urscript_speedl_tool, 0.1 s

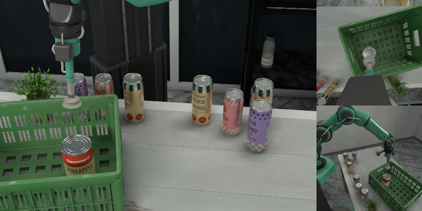R -216 645 858, -5 99 -12, -100 -4 9, 40. Camera 887, -2 61 80, 100 3 0

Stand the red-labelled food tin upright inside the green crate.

speedl(in_tool([-0.008, -0.002, -0.003, 0.00, 0.00, 0.00]), a=5)
rq_move(0)
